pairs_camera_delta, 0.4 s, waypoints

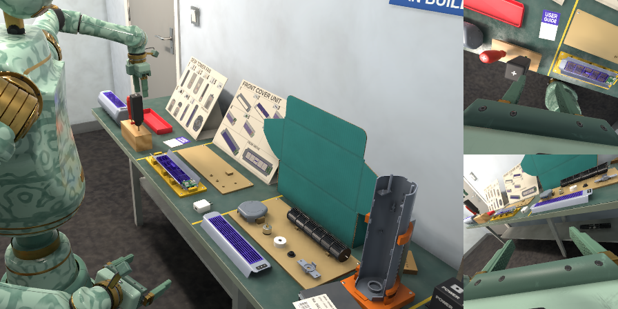R -206 286 1078, 47 -14 87, 83 42 -37, 110. L -353 -245 1729, 1 88 47, 59 38 -72, 59. Base. Camera 814, 2 -90 -44

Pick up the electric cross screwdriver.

R: position x=+0 y=+0 z=+0 | L: position x=-33 y=-22 z=+44 rotation rx=-1.5 ry=+3.2 rz=+3.4 | base forward=+0 left=+0 turn_left=+0.0
